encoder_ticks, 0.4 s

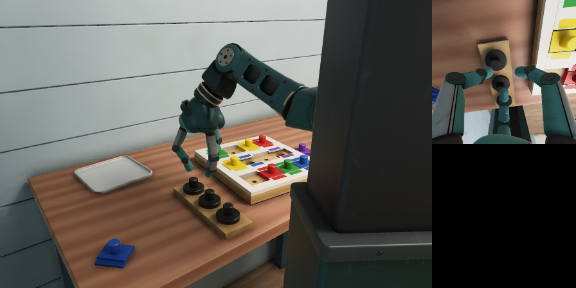R joints -35 -7 114 29 -79 133, 296 217 83, 0 0 -100, -10 -99 0, 44, tips 0 -30 152, 26 15 153, -26 15 152. Torso joints 799. Base. Camera -386 212 411, 93 -3 -37, -4 -100 0
1646,1971,3343,2380,1144,3561,44,0,-30,152,26,15,153,-26,15,152,799,0,0,2048

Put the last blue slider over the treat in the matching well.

1560,1984,3317,2432,1098,3458,45,0,-31,152,26,15,152,-27,15,152,799,0,0,2048
